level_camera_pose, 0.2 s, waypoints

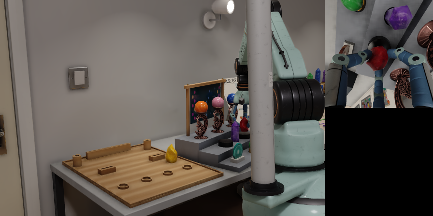R 351 355 1522, 1 100 -1, -66 1 76, 33, tips 0 -24 146, 22 13 146, -22 12 146. Base. Camera 469, 0 18 98, 100 2 0
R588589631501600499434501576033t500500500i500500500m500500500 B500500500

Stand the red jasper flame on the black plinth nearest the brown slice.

R587590631502600500433501574018t500516493i482489491m518486490
